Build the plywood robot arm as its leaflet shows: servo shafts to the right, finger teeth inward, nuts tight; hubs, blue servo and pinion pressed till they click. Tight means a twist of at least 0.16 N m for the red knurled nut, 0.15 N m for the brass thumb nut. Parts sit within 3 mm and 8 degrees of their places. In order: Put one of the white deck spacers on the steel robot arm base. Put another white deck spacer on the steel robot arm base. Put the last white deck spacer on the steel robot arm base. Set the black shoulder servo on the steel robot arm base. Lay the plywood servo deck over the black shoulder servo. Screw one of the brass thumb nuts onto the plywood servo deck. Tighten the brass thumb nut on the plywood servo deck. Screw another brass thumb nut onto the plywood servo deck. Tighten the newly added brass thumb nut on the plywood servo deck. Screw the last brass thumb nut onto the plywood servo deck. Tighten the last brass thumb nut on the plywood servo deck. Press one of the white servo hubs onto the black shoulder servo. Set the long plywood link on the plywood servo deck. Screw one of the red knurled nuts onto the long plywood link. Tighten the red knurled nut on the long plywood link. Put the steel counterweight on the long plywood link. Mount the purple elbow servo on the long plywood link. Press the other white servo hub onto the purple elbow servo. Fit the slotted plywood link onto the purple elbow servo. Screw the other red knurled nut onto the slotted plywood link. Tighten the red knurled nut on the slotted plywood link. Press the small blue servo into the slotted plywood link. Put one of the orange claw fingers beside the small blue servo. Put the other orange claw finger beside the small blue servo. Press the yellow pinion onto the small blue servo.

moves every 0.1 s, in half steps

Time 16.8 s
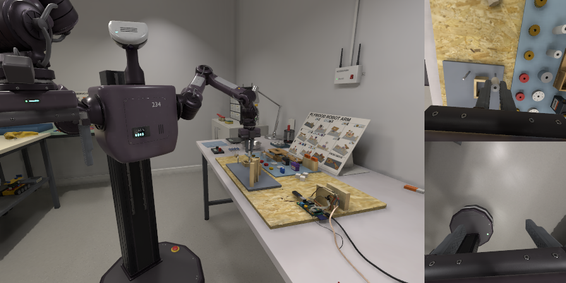C512 R431528330500600500426500433110e366456368 L550578522500600500598500522015e490474551

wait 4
L498500501
hold
L498500501
L498500501
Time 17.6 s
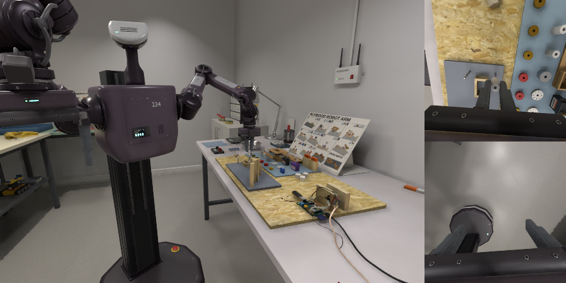C512 R431528330500600500426500433110e366456368 L550578522500600500598500522015e490474551

L498502501
L498506501
L498510501
L498510501
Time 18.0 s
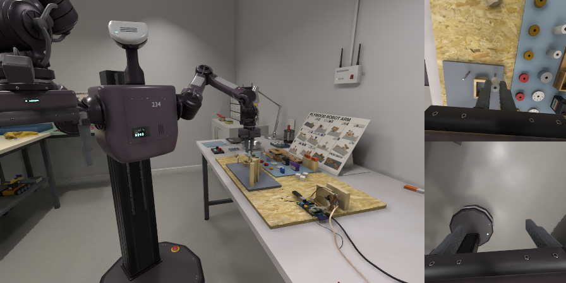C512 R431528330500600500426500433110e366456368 L550579522500600500598500522015e490475551

L496510501
L496510501
L498510501
L498514501
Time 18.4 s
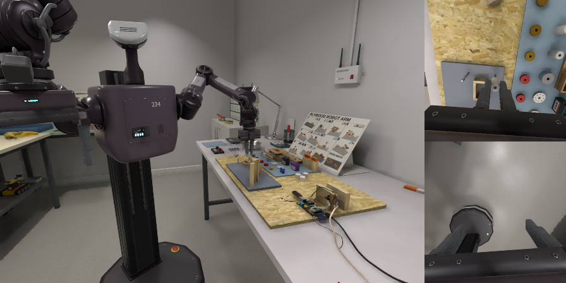C512 R431528330500600500426500433110e366456368 L550581522501600500598499522015e491475551

L498500501
L498492501
hold
hold
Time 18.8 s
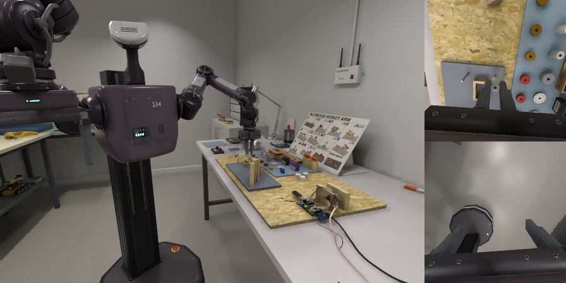C512 R431528330500600500426500433110e366456368 L550581522500600500598500522015e491475551

hold
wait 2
L500500500
hold
L496500501
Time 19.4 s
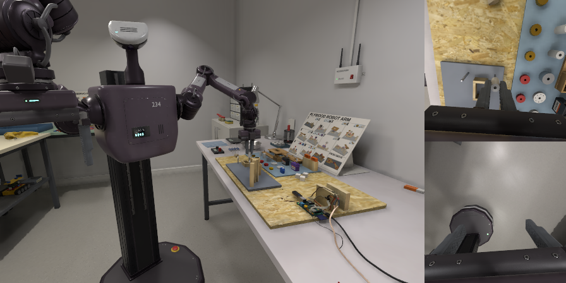C512 R431528330500600500426500433110e366456368 L550581522500600500598500522015e491475551

hold
L497498499
hold
L498498501
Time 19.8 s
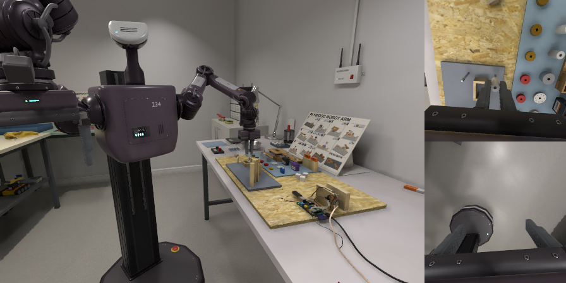C512 R431528330500600500426500433110e366456368 L550581522500600500598500522015e491475551

hold
L496498501
hold
L498500501
L498502501501500502500
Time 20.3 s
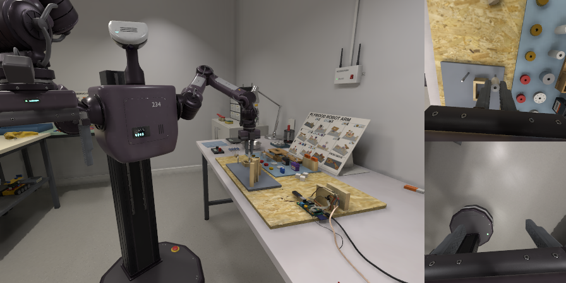C512 R431528330500600500426500433110e366456368 L550581522500600500598500522015e491475551

L498506501
L498510501
L498510501
L498510501
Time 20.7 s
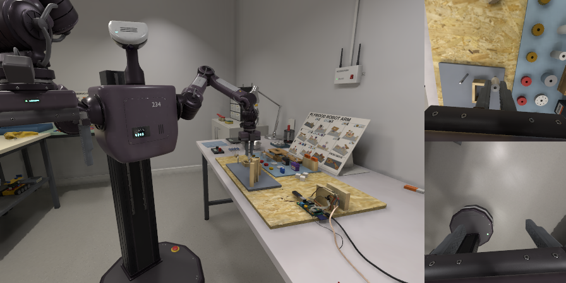C512 R431528330500600500426500433110e366456368 L550583522500600500598500522015e492476551

L496510499
L496510499
L498510501
L498510501
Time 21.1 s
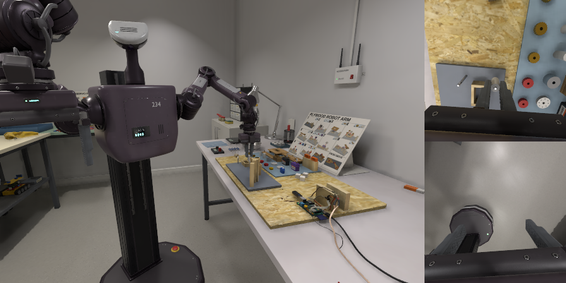C512 R431528330500600500426500433110e366456368 L550586522500600500598500522015e494476551

L498510501
L498510501
L498510501
L498510501
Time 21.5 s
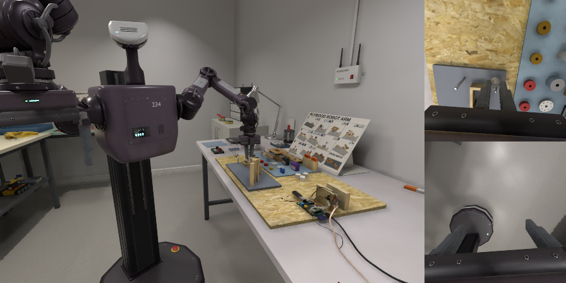C512 R431528330500600500426500433110e366456368 L550589522499600500598501522015e495477551

L498508501
L496508501
hold
L498500501
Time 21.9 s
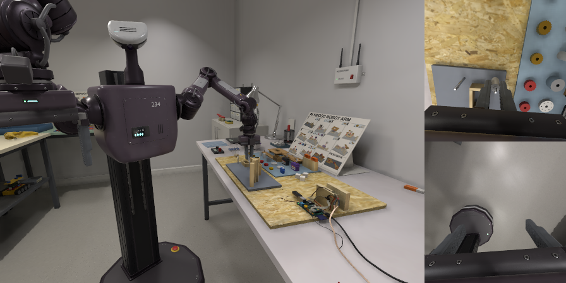C512 R431528330500600500426500433110e366456368 L550589522500600500598500522015e495478551

hold
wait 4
L498500501500500500510
hold
hold
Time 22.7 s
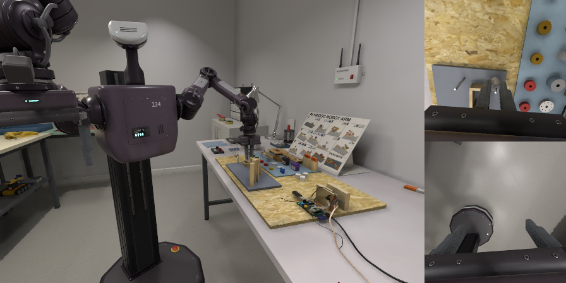C512 R431528330500600500426500433110e366456368 L550589522500600500598500522015e495478551

hold
hold
hold
L498490501
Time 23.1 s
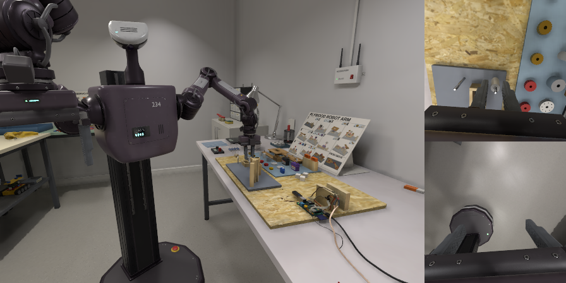C512 R431528330500600500426500433110e366456368 L550589522499600500598501522025e495478551

L498472501
L504458511499500498503
L519450529
L535454549500500500500
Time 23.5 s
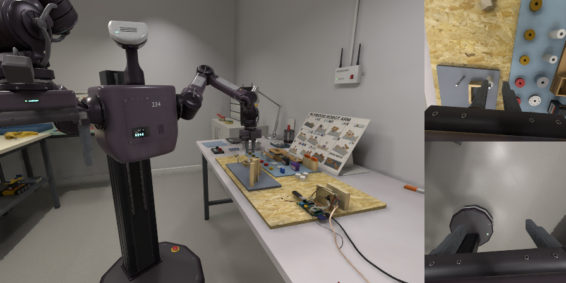C512 R431528330500600500426500433110e366456368 L553580526500600500598500522025e492475550

L547468564
L554480572
L555488576
L552494575
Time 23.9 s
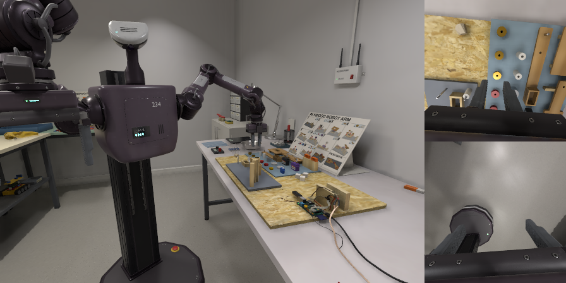C512 R431528330500600500426500433110e366456368 L565576542500600500598500521028e496474548

L552502573
L544506563
L532506546
L518504527
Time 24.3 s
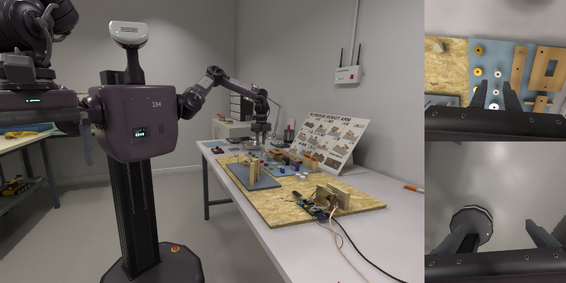C512 R431528330500600500426500433110e366456368 L574577554500600500598501521028e504476546

L507500512
hold
hold
hold
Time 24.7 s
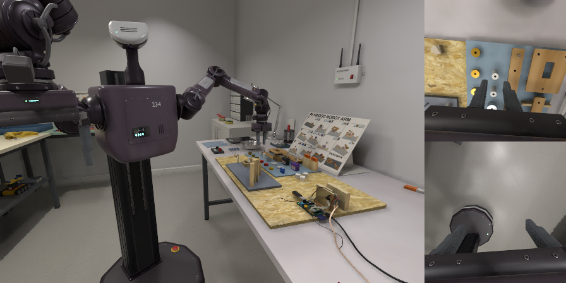C512 R431528330500600500426500433110e366456368 L574577555500600500598500521028e505477546

L497516499
L497534499
L498544501
L498544501
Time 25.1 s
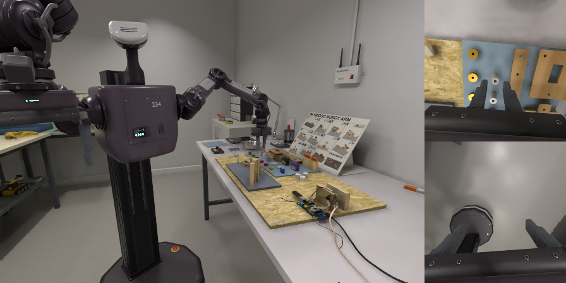C512 R431528330500600500426500433110e366456368 L574585555500600500598500521028e507480547

L497536499
L496526499
L498512501
hold
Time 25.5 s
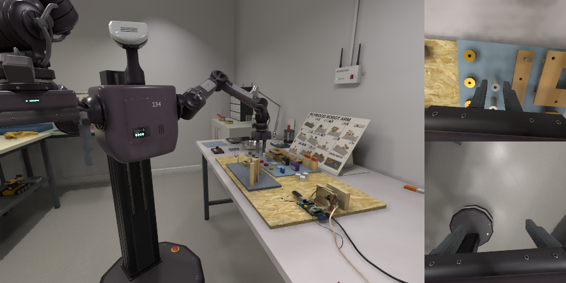C512 R431528330500600500426500433110e366456368 L574590555500600500598500522028e508483547

L498498501
L496498499500502500472
hold
L498498501
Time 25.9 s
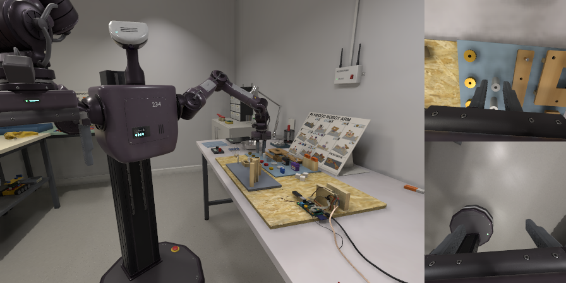C512 R431528330500600500426500433110e366456368 L574590555500600500598500521024e508482547

hold
hold
hold
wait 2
L495480498
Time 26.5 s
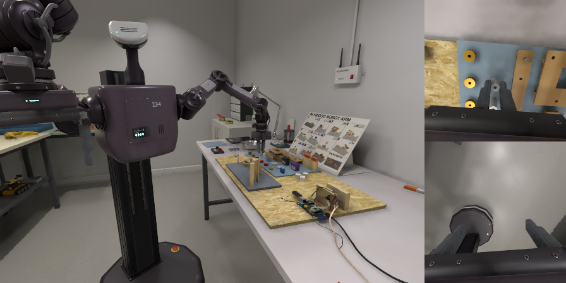C512 R431528330500600500426500433110e366456368 L574590555500600500598500521015e508483547

L489462493
L470454475
L450454456
L436460447
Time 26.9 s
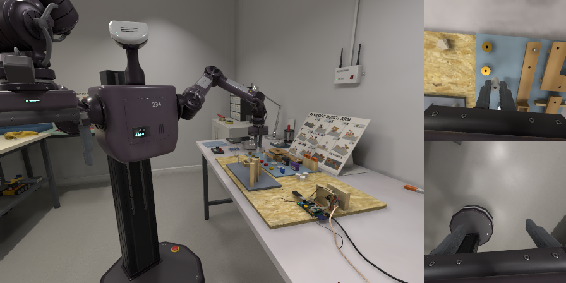C512 R431528330500600500426500433110e366456368 L567581548500600500598500521015e501476548

L431468440
L428476437
L428480437
L426484437
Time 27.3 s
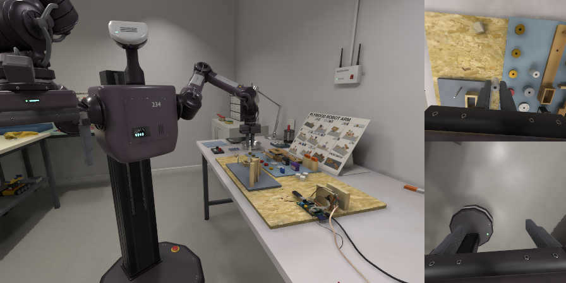C512 R431528330500600500426500433110e366456368 L552576534500600500598500521015e488471549

L426488435e451510518
L429494439e456532526
L435500445e466544529
L450506456e482534521
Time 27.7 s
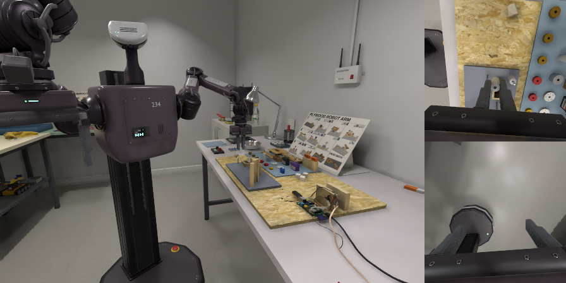C512 R431528330500600500426500433110e366456368 L537575521500600500598500521015e478476554

L466510472e495516510
L483508487
hold
L498500501
hold
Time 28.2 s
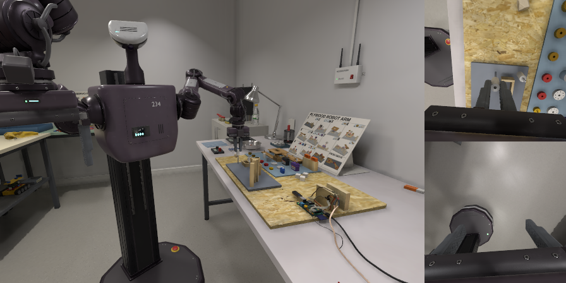C512 R431528330500600500426500433110e366456368 L534576518500600500598500521015e477478555

hold
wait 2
L500502500
hold
L498504501
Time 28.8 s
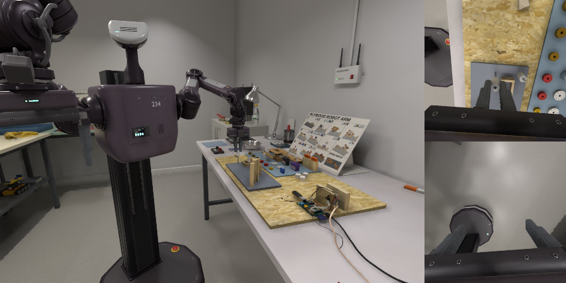C512 R431528330500600500426500433110e366456368 L534577518500600500598500521015e477479555

L498504501
L498502501
L498504501
L498508501
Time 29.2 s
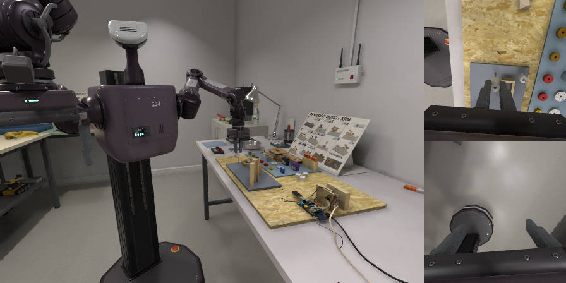C512 R431528330500600500426500433110e366456368 L534578518500600500598500521015e478479555

L498510501
L498510501
L498510501
L498510501
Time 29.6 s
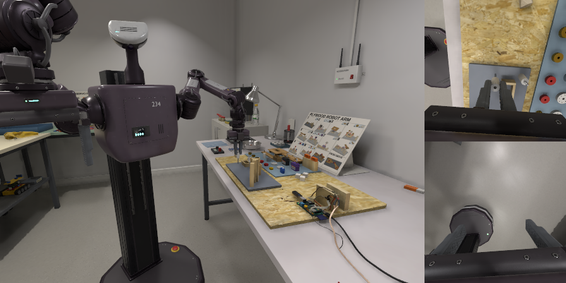C512 R431528330500600500426500433110e366456368 L534581518500600500598500521015e479479555

L498510501
L498510501
L498510501
L498510501
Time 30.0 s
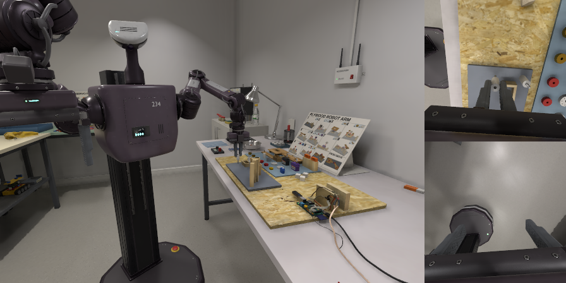C512 R431528330500600500426500433110e366456368 L534583518500600500598500521015e480480556

L498510501
L498510501
L498510501
L498510501
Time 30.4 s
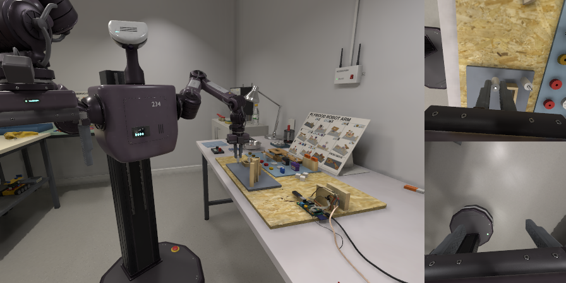C512 R431528330500600500426500433110e366456368 L534586518500600500598500521015e481480556

L498510501
L498510501
L498510501
L498510501
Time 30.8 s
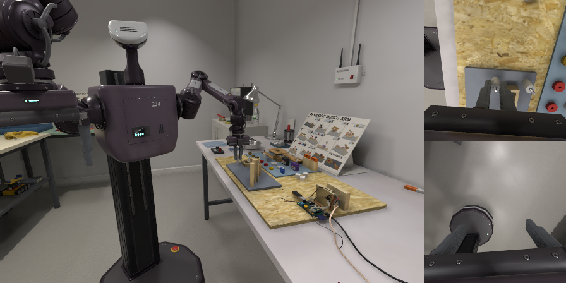C512 R431528330500600500426500433110e366456368 L534588518500600500598500521015e483481556

L498510501
L498508501
L498498501
hold
